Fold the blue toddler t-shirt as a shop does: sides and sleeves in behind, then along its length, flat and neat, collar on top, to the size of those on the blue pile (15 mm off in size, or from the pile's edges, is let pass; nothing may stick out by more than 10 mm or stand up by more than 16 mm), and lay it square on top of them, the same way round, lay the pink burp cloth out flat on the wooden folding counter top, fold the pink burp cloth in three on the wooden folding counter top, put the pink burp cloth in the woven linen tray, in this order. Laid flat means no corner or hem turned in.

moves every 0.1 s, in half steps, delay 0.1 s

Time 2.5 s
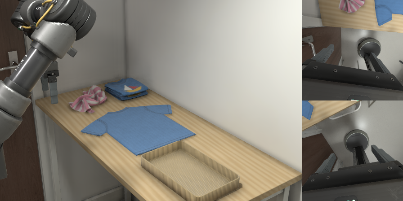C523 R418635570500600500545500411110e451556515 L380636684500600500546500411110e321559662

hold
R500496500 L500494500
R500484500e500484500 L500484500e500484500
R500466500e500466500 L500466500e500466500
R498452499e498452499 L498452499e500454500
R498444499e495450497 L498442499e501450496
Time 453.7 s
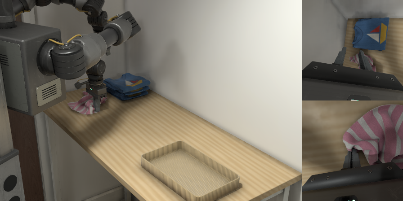C523 R435712706498600502440497580002e474604674 L442656758508588548546539420038e379577722

R497488500504520505500 L481508499498518516500
R497490500507520505500 L478508499500516514500
R497492500505522506500 L478508499500516514500
R498494499504522508500 L477508498498516516500
R498496499502524511500 L478510497498516516500
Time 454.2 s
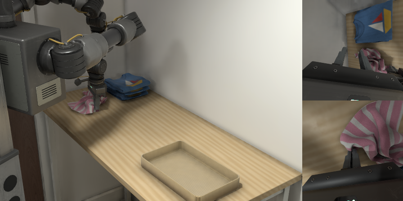C523 R434709706494600507456491589002e479604671 L437658758504589546528543414038e378576723

R498498499504524512500 L478512497498516516500
R496498499504526512500 L477510498498518516500
R497498498502526514500 L476510495498518516500
R497498498502526514500 L475510494498516516500
R498498499504524512500 L476512493498516516500
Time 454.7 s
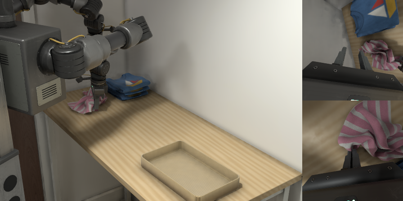C523 R434709706486598512478485596002e486607667 L432661757498590545508545411038e377575723

R500498497504524512500 L477512491498516516500
R498498499502526514500e524508480 L478512489498520516500
R497498498502526514500 L478512489498526516500
R498498499504526512500 L475512487497528518500
R497496498504524512500 L473514486497528518500
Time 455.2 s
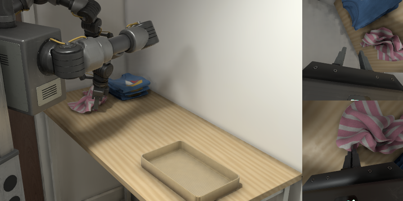C523 R433708705478596518501481598002e492610662 L426664755493589544486543411038e377575723

R500498497502524514500 L473516483497528518500e497490498
R500498497502526514500 L474516482497528518500
R500498497504526512500 L473516479497526518500
R500498497504526512500 L471516479497526518500
R498498499504526512500 L469518481496528519500
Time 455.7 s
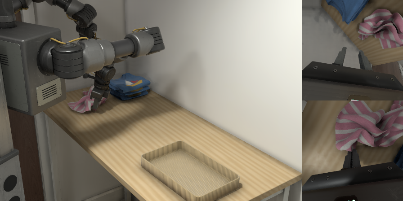C523 R433707705472592527525480595002e498614657 L419668751490589544459537417038e375573723

R498498499502526514500 L472520480496528519500
R498498499502524514500 L473520479497528518500
R501498498504524512500 L475520480497528518500
R500498500504526512500 L475520480497526518500
R498498499504526512500 L477520481497526518500
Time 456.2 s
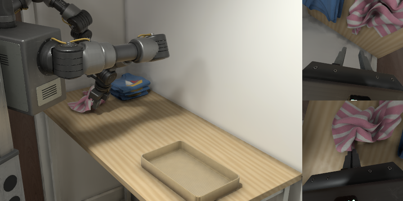C523 R433707705469588535548482586002e503619651 L412673746487588545434526429038e375573724

R499498502504526512500 L478522482497528518500
R500498500504524512500 L480522483496528517500
R500500500501516508500 L481524482497522515500
Re504496498 L483526483499516509500
L486530482498514506500
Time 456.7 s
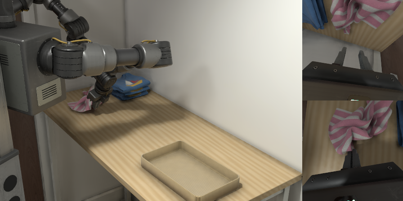C523 R433707704468584544566486574002e506624647 L407678741484587546417513446038e377575723

L486530482498514506500e513514495
R500500500 L487532481498514506500
L489534480500514507500
L491532481500514507500
L490532483498516506500
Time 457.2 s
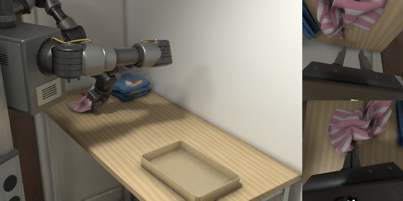C523 R433707704468584544566486574002e506623647 L403687736485587547410508457038e380580723

L489530485498514506500
L490528486498514506500
L492522487500514507500
L495518489498514506500e506522502
L497510493499508504500e502516504
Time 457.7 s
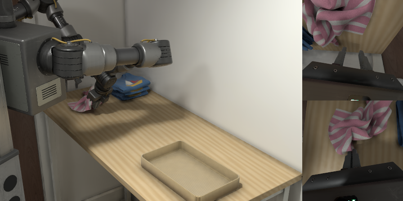C523 R433707705468584544566486574002e506623647 L401694732486587548405502469038e383586722

L498504499499504502500
hold
hold
hold
L501506498500498500500
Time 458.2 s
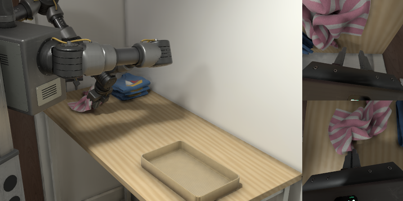C523 R433707705468584544566486574002e506623647 L401695732486587548404500473038e383587723

L501512498
L502520497500496500500
L503524495500496500500
L503528495500494500500
L503528495500494500500
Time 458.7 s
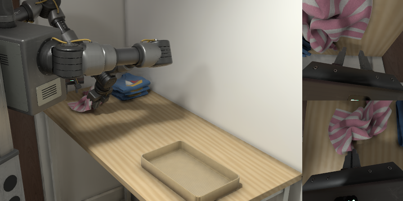C523 R433707705468584544566486574002e506623647 L401700731485587548404500471038e385591723

L503530495500494500500
L503530495500496500500
L503528495500496500500
L503526495500496500500e503530502
L502522494500496500500e498532506
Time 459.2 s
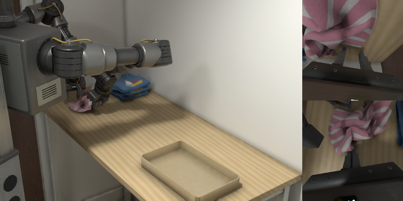C523 R433707705468584544566486574002e506623647 L402707730483587547406499466038e387598722

L502516497501496498500e498528506
L501510498e500518503
L500502500e498504503
hold
hold
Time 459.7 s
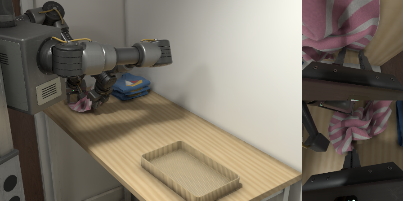C523 R433707704468584544566486574002e506623647 L403710729482587547407500464038e387604723

hold
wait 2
L499502502
L499504502
L499506502
L499506502
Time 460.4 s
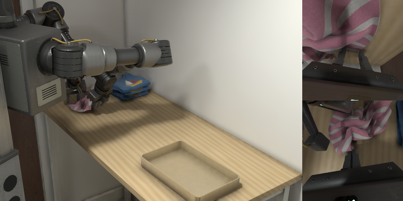C523 R433707705468584544566486574002e506623647 L402711730482587547407500464038e387604723

L498504503
L498504503500500500497
L498506503500500500496
L499504502499500502509
hold
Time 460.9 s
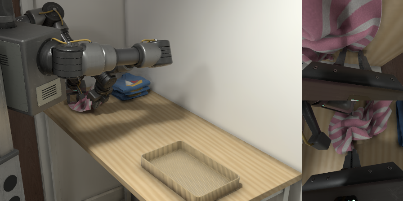C523 R433707704468584544566486574002e506623647 L402711730482586547407500464035e387605723

L499506502500500500497
L499506502
hold
hold
L500506500499500502497
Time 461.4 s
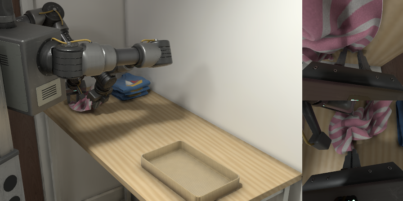C523 R433707704468584544566486574002e506623647 L402711730482586547407500464032e387605723

hold
L499506502498500499497
L497506500498500499500
L497506500499500502495
L497506500499500502500
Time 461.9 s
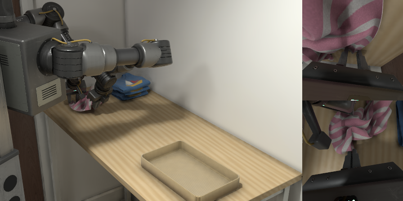C523 R433707704468584544566486574002e506623647 L402711730482586547407500464022e387605724

L500506500500500500497
hold
L500506500499500502495
L500506500497500500500
L497506500498500499497
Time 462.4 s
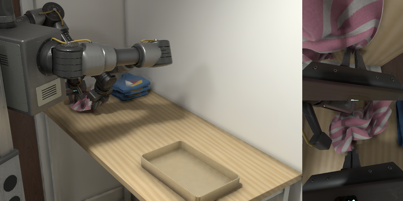C523 R433707704468584544566486574002e506623647 L402711730482586547407500464014e387605723

hold
L497506500499500502497
L500506500499500502500
L500506500500500500497
hold
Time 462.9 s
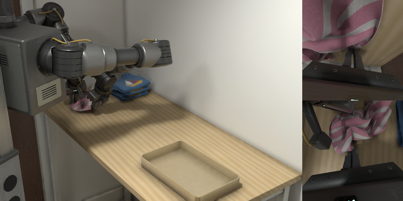C523 R433707704468584544566486574002e506623647 L402711730482586547407500464003e387605723

hold
hold
hold
hold
hold
hold
hold
hold
hold
hold
hold
hold
hold
hold
hold
hold
hold
hold
hold
hold
hold
hold
hold
L497508500
hold
L497506500
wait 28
R501492498498500499500 L498496496496496502500
R503484492497500498500 L497486493495490504500
R504476488495500497500 L499472492496488502500
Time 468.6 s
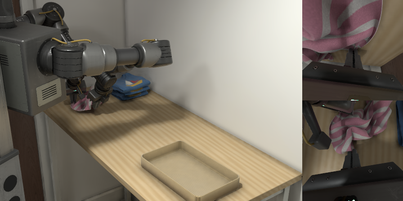C523 R433706704469584544566486574002e506623647 L402711730481587546407500463003e387605723

R503472485495500497500 L498462489498488503500
R506468485495500497500 L499454484498488503500
R507466483495500497500 L499454484498488503500
R507464483495500497500 L499454484496488502500e502450487
R507464483495500497500 L498454486496490502500e508446479
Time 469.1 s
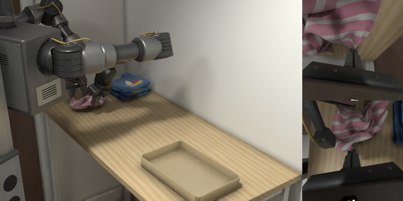C523 R434699701471587540565487574002e507615648 L402702727475587542411496454003e386598723

R507464483493500495500 L500454486497490500500e502448484
R510462483492500494500 L502456484498490499500
R508460481490498493500 L500454486498490496500
R511458481492498494500 L500452486499492494500e490450490
R511454478492500494500 L502450484499492494500e492440480
